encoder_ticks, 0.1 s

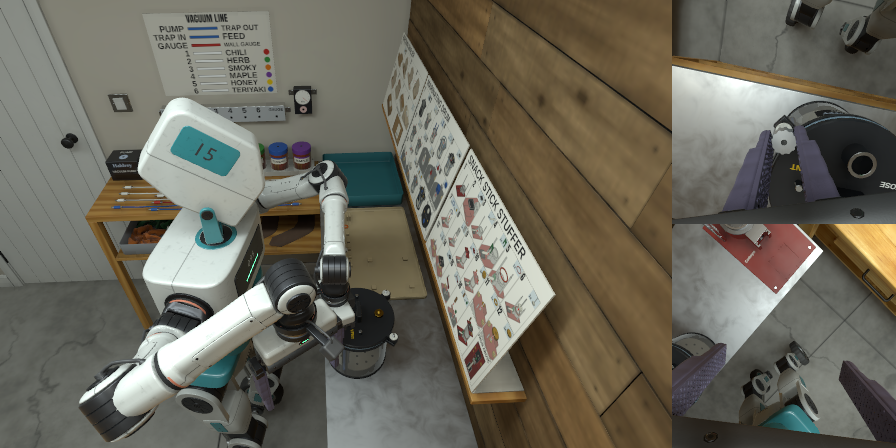R joints 162 50 -126 88 -49 115 -101, 359 -338 1294, 0 0 -100, -72 -70 0, 128. L joints 118 -5 -101 81 -60 83 113, 383 -99 1075, 0 0 -100, -52 85 0, 25. Torso joints 394. Base. Camera 481 -702 1997, -11 75 -66, 99 15 -1
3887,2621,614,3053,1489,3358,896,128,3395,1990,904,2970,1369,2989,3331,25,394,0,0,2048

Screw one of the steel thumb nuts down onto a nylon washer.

3887,2621,614,3053,1489,3358,897,128,3390,1992,899,2975,1364,2982,3333,0,394,0,0,2048
